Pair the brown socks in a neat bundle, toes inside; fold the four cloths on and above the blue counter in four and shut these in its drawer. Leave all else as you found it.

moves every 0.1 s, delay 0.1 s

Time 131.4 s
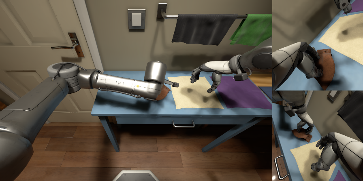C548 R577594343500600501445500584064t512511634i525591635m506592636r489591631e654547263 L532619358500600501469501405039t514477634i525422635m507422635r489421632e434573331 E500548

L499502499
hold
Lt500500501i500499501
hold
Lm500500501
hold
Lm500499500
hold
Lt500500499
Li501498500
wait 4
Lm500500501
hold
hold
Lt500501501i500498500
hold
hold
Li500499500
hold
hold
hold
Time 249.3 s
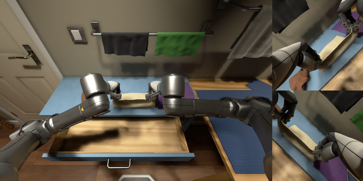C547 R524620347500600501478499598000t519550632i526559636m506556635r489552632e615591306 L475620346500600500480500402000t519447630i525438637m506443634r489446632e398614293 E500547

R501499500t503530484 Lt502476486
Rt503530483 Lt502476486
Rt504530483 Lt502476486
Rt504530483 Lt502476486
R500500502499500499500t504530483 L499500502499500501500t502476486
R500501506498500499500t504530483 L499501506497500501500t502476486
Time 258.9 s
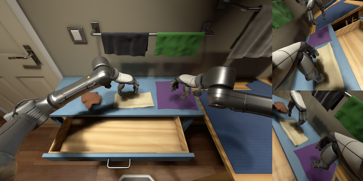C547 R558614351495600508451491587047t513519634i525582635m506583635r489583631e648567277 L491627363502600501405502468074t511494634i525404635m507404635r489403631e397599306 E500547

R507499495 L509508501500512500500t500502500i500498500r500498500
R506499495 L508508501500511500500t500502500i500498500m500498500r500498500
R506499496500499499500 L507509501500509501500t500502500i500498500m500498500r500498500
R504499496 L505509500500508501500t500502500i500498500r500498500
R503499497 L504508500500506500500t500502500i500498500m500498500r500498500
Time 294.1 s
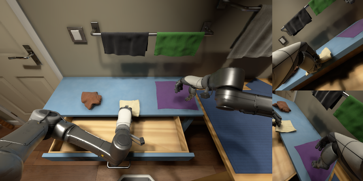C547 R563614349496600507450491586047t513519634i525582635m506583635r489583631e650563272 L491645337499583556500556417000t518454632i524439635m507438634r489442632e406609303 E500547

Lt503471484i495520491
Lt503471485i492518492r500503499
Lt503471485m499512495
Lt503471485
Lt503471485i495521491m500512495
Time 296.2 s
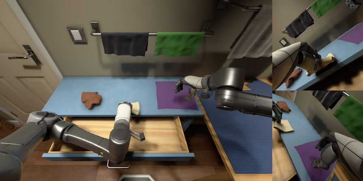C547 R563614349496600507450492586047t513519634i525582635m506583635r489583631e650563272 L491635336500585553501553415000t518452632i529441635m506438636r489445632e405611301 E500547

L500482498499503500500t503471484e499508491
L501481497499504500500t503471484e499508491
L501481497499505500500t503471484e498505493
L501484497499506500500t503471484e496499498
L502488497499506500500t503471484e494494503
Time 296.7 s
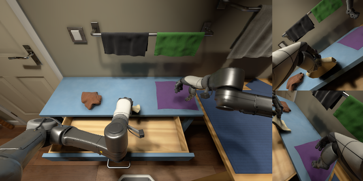C547 R563614349496600507450491586047t513519634i525582635m506583635r489583631e650563272 L492625336502586551495551414000t518452632i529441635m506438636r489445632e405615297 E500547

L502492497500507499500t503471484
L503496496500508499500t503471484
L504499495500509500500t503471484
L506499493500511500500t503471484
L507499492500512500500t503471484
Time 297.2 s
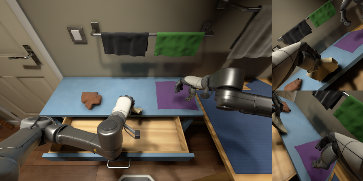C547 R563615349496600507450492586047t513519634i525582635m506583635r489583631e650563272 L494622334509587549483550415000t518452632i529441635m506439636r489446632e400612297 E500547

L508499491500514499500t503471484e484486502
L509500490500515499500t503471484e483484503
L510500490500516499500t503471484i492520491
L511499490500516500500t503471484
L512499490500517500500t503471484
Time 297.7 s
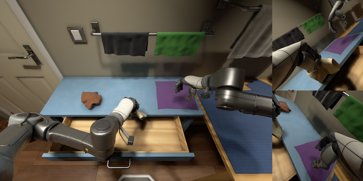C547 R563614349496600507450492586047t513519634i525582635m506583635r489583631e651563272 L500622330521587545463550422000t518452632i530441635m506439636r489446632e393605298 E500547

L512499490500517500500t503471484r500501500
L512499491500517499500t503470484i490517492e488480505
L512499491499516499500t503470484
L512500493499515500500t503471484m500513494
L512500493500515500500t503471484
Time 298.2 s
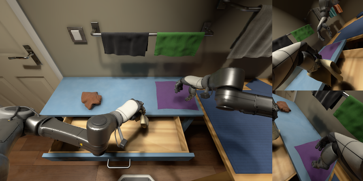C547 R563614349496600507450491586047t513519634i525582635m506583635r489583631e651563272 L507622325533587537441550436000t518451632i531443635m506438636r489446632e388597300 E500547

L512500494500514499500t503471484
L512501494500514499500t503471484
L513504495500514500500t503470484m498514494
L514506495500514500500t503471484
L514507495500514500500t503470484i490518492e505490510
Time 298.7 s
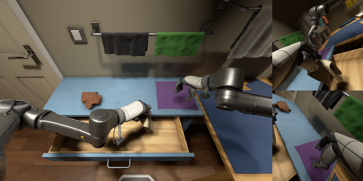C547 R563614349496600507450492586047t513519634i525582635m506583635r489583631e651563272 L514623321542587528427550453000t518451632i531443635m507439636r489446632e387592304 E500547

L514509495499514499500t503470484e507491510
L515510495499514499500t503470484r500501500e509494510
L515511496500513500500t504470483i490519491e510497510
L514511496500513500500t504470483
L513511496500513500500t504470483
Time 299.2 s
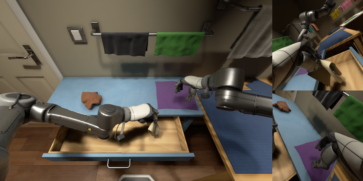C547 R563614349496600507450492586047t513519634i525582635m506583635r489583631e651563272 L523628319547587516418550473000t518451632i530442636m506439636r489447632e392588309 E500547

L513511496500511500500t503470484i492521490
L512510497500510500500t503470484
L510509497500509500500t503470483i493523489
L509508497500508500500t503470483
L507507498500506500500t503470483
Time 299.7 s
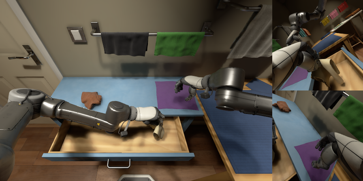C547 R563614349496600507450492586047t513519634i525582635m506583635r489583631e650563272 L530634317549587506414550490000t518451632i525438637m506440636r489447632e398588313 E500547

L505505498500505500500t503470483
Lt503470483
L500500499t503470483
Lt503470483
Lt503470483
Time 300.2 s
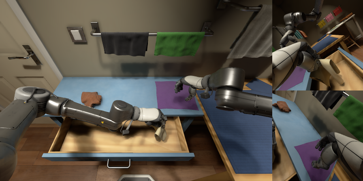C547 R563614349496600507450492586047t513519634i525582635m506583635r489583631e650563272 L533637316550587503413550497000t518451632i526438637m506440636r489447632e401588315 E500547

Lt503470483
Lt503470483
Lt503470483
Lt503470483
Lt503470483
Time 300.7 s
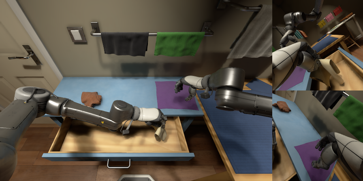C547 R563614349496600507450492586047t513519634i525582635m506583635r489583631e650563272 L533637316549587503413550496000t518451632i526438637m506440636r489447632e401588315 E500547

Lt503470483
Lt503470483
Lt503470483
Lt503470483
Lt503470483
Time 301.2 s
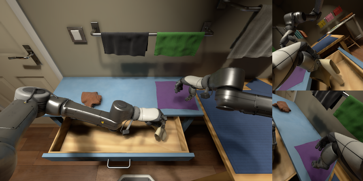C547 R563614349496600507450492586047t513519634i525582635m506583635r489583631e650563272 L533637316549587503413550496000t518451632i526438637m506440636r489447632e401588315 E500547

Lt503470483
Lt503470483
Lt503470483
Lt503470483
Lt503470483
Lt503470483
L503499499t503470483
L509499499500500499500t503470483
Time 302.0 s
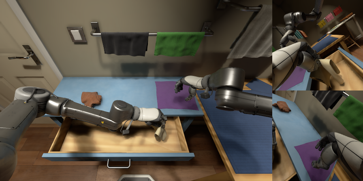C547 R563614349496600507450492586047t513519634i525582635m506583635r489583631e650563272 L533637316549587503413550496000t518451632i526438637m506440636r489447632e401588315 E500547

L514499499t503470483
L517500499500500499500t503470483
L519500499500500499500t503470483
L521500499t503470483
L521500499500500498500t503470483
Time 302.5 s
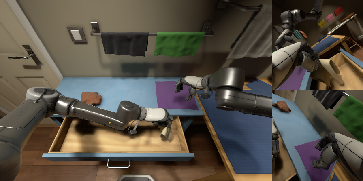C547 R563614349496600507450492586047t513519634i525582635m506583635r489583631e650563272 L542637317551586502414551496000t518451632i526438637m506440636r489447632e408591317 E500547

L520501499t503470483
L517501499t503470483
L515501499501500499500t503470483
L512501499t503470483
L508502499t503470483
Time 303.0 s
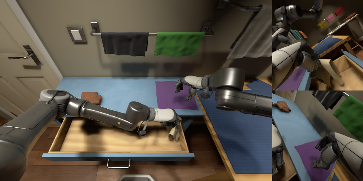C547 R563614349496600507450492586047t513519634i525582635m506583635r489583631e650563272 L552638317552585502415552497000t518451632i526438637m506440636r489447632e418595318 E500547

L503502499t503470483
L499503498t503470483
L496505499t503470483
L495507499t503470483
L494507499t503470483
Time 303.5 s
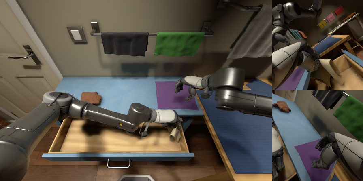C547 R563614349496600507450491586047t513519634i525582635m506583635r489583631e650563272 L552641317553585502415553497000t518451632i526438637m506440636r489447632e419597318 E500547

L493508499t503470483
L492509499t503470483
L492508499t503470483
L491508499t503470483
L491508499t503470483
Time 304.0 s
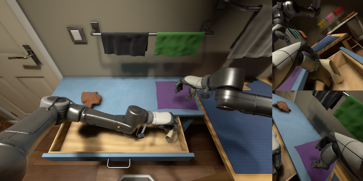C547 R563614349496600507450491586047t513519634i525582635m506583635r489583631e650563272 L549645316553585503415553497000t518451632i526438637m506440636r489447632e416601314 E500547

L490509500t503470483
L489509499t503470483
L488510499500500501500t503470483
L488510499t503470483
L487510499500500501500t503470483
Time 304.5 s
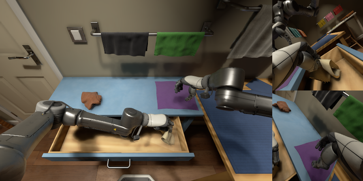C547 R563614349496600507450491586047t513519634i525582635m506583635r489583631e650563272 L544651317552585503415552497000t518451632i526438637m506440636r489447632e412604311 E500547

L487509499500500501500t503470483
L488508499500500501500t503470483
L490508499500500501500t503470483
L491506499500500501500t503470483
L492505499t503470483
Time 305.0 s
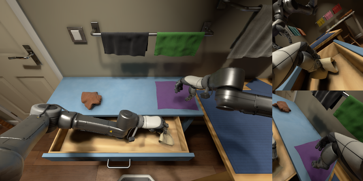C547 R563614349496600507450491586047t513519634i525582635m506583635r489583631e650563272 L538656316550586503414550496000t518451632i526438637m506440636r489447632e408605308 E500547

Lt503470483
L498500500t503470483
Lt503470483
Lt503470483
Lt503470483
L498500499500500501500t503470483
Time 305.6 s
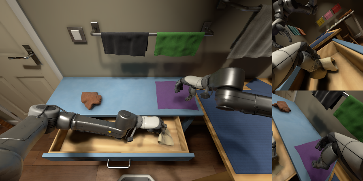C547 R563614349496600507450492586047t513519634i525582635m506583635r489583631e650563272 L536657317550587503414550496000t518451632i526438637m506440636r489447632e406605307 E500547

L497502499t503470483
L495505499500500501500t503470483
L493507499500500501500t503470483
L492507500500500502500t503470483
L492508500500500502500t503470483
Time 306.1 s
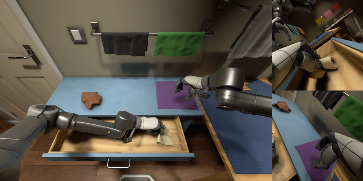C547 R563614349496600507450492586047t513519634i525582635m506583635r489583631e650563272 L534660316548588502413548496000t518451632i526438637m506440636r489447632e406605307 E500547

L491509500500500502500t503470483
L491510500500500502500t503470483
L491510500500500502500t503470483
L491509500500500502500t503470483
L492508500500500502500t503470483
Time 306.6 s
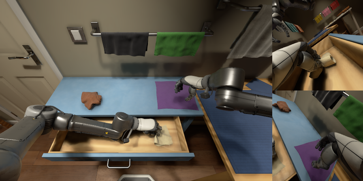C547 R563614349496600507450491586047t513519634i525582635m506583635r489583631e650563272 L530665317545589502411545496000t518451632i526438637m506440636r489447632e404605306 E500547

L493508499500500502500t503470483
L494506499500500502500t503470483
L495505500t503470483
L496503500t503470483
Lt503470483
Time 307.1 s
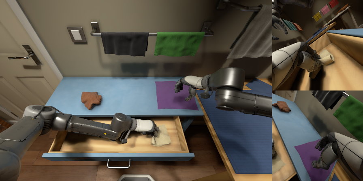C547 R563614349496600507450491586047t513519634i525582635m506583635r489583631e650563272 L527669317542591502410542496000t518451632i526438637m506440636r489447632e403605305 E500547

Lt503470483
Lt503470483
Lt503470483
Lt503475487i495522490m500511494r500499500
L500498499t501489496i497513495m500507497r500496500
Lt499506501i499502498m501499499r500492500
L500497499500500501500t499507502i499503498m501501499r500494500
Lt498511502i499500498m501498499r500494500
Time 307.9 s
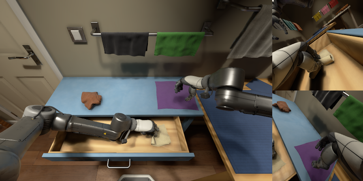C547 R563614349496600507450492586047t513519634i525582635m506583635r489583631e650563272 L527669317542591502409542496000t518454633i525438636m506440635r489442631e403605305 E500547

L500496499i499500500r500498500
L500496499500500501500t499507500i500496500m500495500r500495500
Lt500501500i500498500m499498500r500498500
L499498500500500501500t500502500i500496500m499496500r500495500
L498498499500500501500t500500501m500499500r500498500
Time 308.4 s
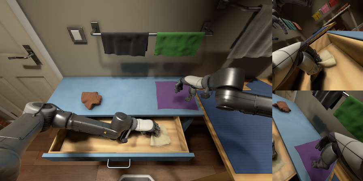C547 R563614349496600507450491586047t513519634i525582635m506583635r489583631e650563272 L527667317540591502409540496011t516464634i525437635m506436635r489436631e403602307 E500547

L496498499500500501500t499504500i500495501m500495501r500495500
L495499499500500502500t500501500i500499501m500499501r500499500
L494499499500500502500t500503499i500497500m500497500r500497500
L494498499500500503500t500499500i500501500m500501500r500501500
L494498499500500503500t500503500i500497500m500497500r500497500
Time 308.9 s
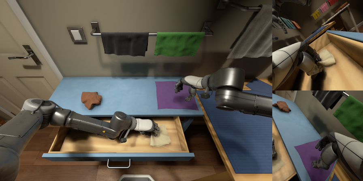C547 R563614349496600507450491586047t513519634i525582635m506583635r489583631e650563272 L525667317537593502407538496019t516467634i524432636m506432635r489431631e403599309 E500547

L495498499500500503500t500501500i500499500m500499500r500499500
L496498499500500503500t499504500i500496500m500496500r500496500
L496498499t500500499i501500500m500500499r500501500
L497497499500500502500t500503500i500497500m500497500r500497500
L498495499500500503500t500501500i500500499m500499500r500499500
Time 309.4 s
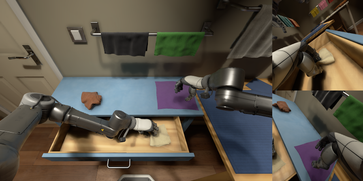C547 R563614349496600507450492586047t513519634i525582635m506583635r489583631e650563272 L523667317533594502406533495023t515469634i525430636m506430635r489430631e403594312 E500547

L499492499500500503500t499504500i500496499m500496500r500496500
L500490500500500503500t500501500i500499500m500499500r500499500
L500488499t499503500i500496500m500497500r500496500e507479513
L500486499500500502500t500501500i500499500m500499500r500499500e507478513
L499486499500500503500t499504500i500496500m500496500r500496500e505480511
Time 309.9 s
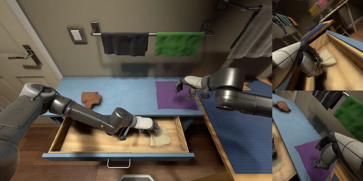C547 R563615349496600507450492586047t513519634i525582635m506583635r489583631e650563272 L523662317528596502404529495031t515473634i525426635m506426635r489425631e405586318 E500547

L499485499t500501500i500499500m500499500r500499500e504480510
L498484500500500502500t499504500i500496500m500496500r500496500e502481508
L497483500499499502500t500501500i500499500m500499500r500499500e501480507
L496481501499497501500t499504500i500496500m500496500r500496500e499480506
L495478502500495501500t500501500i500499500m500499500r500499500e498479505
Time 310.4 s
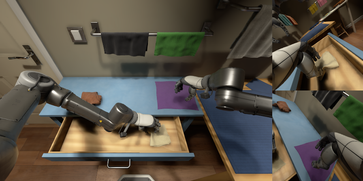C547 R563614349496600507450492586047t513519634i525582635m506583635r489583631e650563272 L522654317525597501403525494038t514476634i525422635m506422635r489421632e407576322 E500547

L494476501500494502500t499504500i500496500m500496500r500497500
L493475502500493502500t500501500i500499500m500499500r500500499
L493475503500492501500t499504500i500497500m500496500r500497500
L492476503500491501500t500501500i500500501m500499500r500499500
L492477502500491501500t499504500i500497500m500497500r500496500
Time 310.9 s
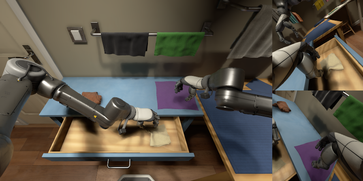C547 R563615349496600507450492586047t513519634i525582635m506583635r489583631e650563272 L519642319522598504404522481046t514480634i525418635m506418635r489418631e404565324 E500547

L493479502500492501500t500501500i500499500m500501500r500499500
L494482502500494501500t499504500i500496500m500497500r500496500
L495485502500495501500t499506500i500494500m500494500r500494500
L496490501i500494500m500493500r500494500
L498496499500498500500
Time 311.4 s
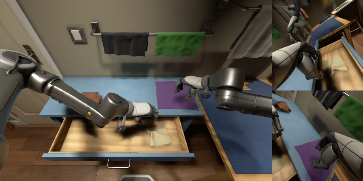C547 R563614349496600507450491586047t513519634i525582635m506583635r489583631e650563272 L516632321519598506407520470057t513486634i525412635m507413635r489412631e402557324 E500547

hold
hold
L500502498500502501500i500501500m500501500r500501500
L500505496500503502500t500499500i500502500m500502500r500502500
L501508494500503503500t500495500m500501500
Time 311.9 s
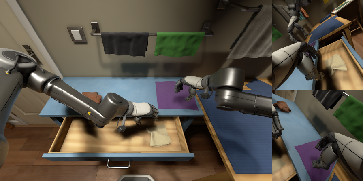C547 R563614349496600507450492586047t513519634i525582635m506583635r489583631e651563272 L516633320518598506407519470061t512488634i525411635m507410635r489410631e402556324 E500547

L502511492499504504500t501490499i500504500m500502500r500502500
L502512491499505504500t500499500i500501500m500501500e517495507
L502513490499505505500t500496500i500504500m500503500r500502500
L502514490499505505500t500503500i500501500
L502516490499505506500t500501500i500501500
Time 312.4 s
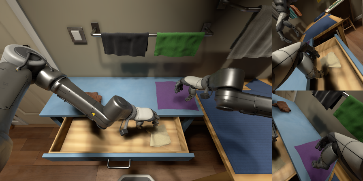C547 R563615349496600507450492586047t513519634i525582635m506583635r489583631e650563272 L517640316511599503403512477051t513482634i525415636m507413635r489413631e409554327 E500547

L502516490499505506500m500501500r500501500
L503516490499505505500t500499500i500501500m500502500r500502500
L503517491499505505500t500497500i500502500m500501500r500502500
L502517491499504505500t500491499i500505499m500502499r500503500
L502516492499504505500t500499500i500501500m500501500r500502500
